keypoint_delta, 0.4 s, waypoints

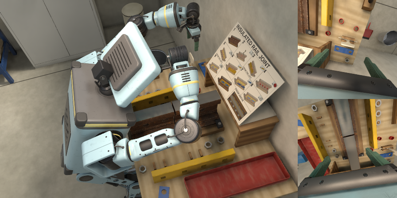R 31 956 780, 0 100 0, -24 0 97, 110. L 133 1044 1182, 0 100 -2, -25 2 97, 110. Base. Camera 1316, -9 79 60, 99 12 0

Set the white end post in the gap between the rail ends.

R500500500 L499617500505499490494502518 B500500500
